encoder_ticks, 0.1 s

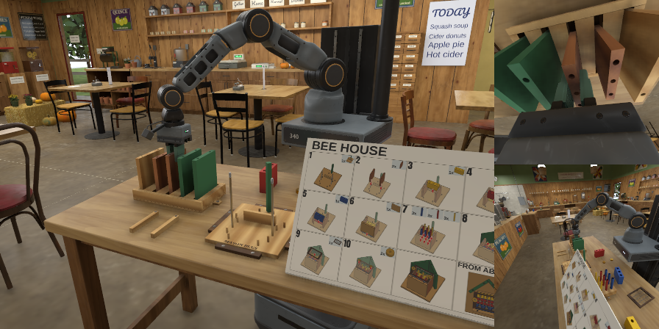R joints 29 53 78 0 49 -43, 541 -265 140, 0 0 -100, 23 -97 0, 13. Torso joints 578. Base. Camera 1210 562 468, -74 -59 -33, -62 78 -3
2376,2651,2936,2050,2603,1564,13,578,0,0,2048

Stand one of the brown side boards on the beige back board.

2376,2612,2940,2050,2639,1564,8,578,0,0,2048
